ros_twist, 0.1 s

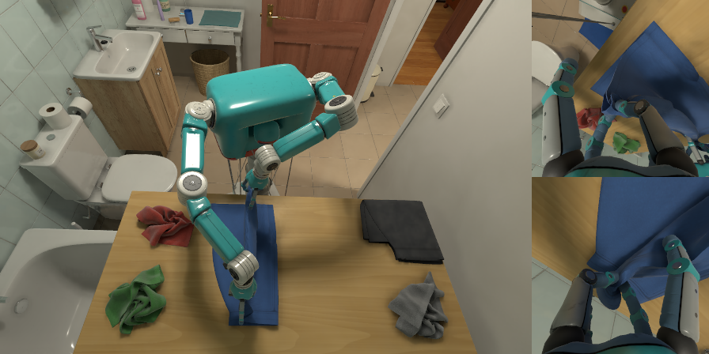R 667 -312 914, 21 -10 -97, 41 91 0, 0, tips 0 -11 120, 75 0 122, 0 2 123, -75 0 122. L 328 -158 1013, -10 -23 -97, 38 89 -25, 0, tips 0 -1 120, 75 0 122, 0 -14 121, -75 0 122. Base. Camera 827 -339 1881, -51 24 -82, 37 93 4

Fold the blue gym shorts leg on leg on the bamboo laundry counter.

right_twist: {linear: {x: -0.014, y: -0.028, z: -0.054}, angular: {x: 0.04, y: 0.11, z: 0.00}}
right_gripper: {position: 0.000}
right_thumb: {thumb_x: 0.000, thumb_y: 0.000, thumb_z: 0.000}
right_index: {index_x: 0.000, index_y: 0.000, index_z: 0.000}
right_middle: {middle_x: 0.000, middle_y: 0.000, middle_z: 0.000}
right_ring: {ring_x: 0.000, ring_y: 0.000, ring_z: 0.000}
left_twist: {linear: {x: -0.019, y: -0.048, z: -0.069}, angular: {x: -0.10, y: 0.04, z: 0.00}}
left_gripper: {position: 0.000}
left_thumb: {thumb_x: 0.000, thumb_y: 0.000, thumb_z: 0.000}
left_index: {index_x: 0.000, index_y: 0.000, index_z: 0.000}
left_middle: {middle_x: 0.000, middle_y: 0.000, middle_z: 0.000}
left_ring: {ring_x: 0.000, ring_y: 0.000, ring_z: 0.000}
cmd_vel: {linear: {x: 0.000, y: 0.000}, angular: {z: 0.00}}
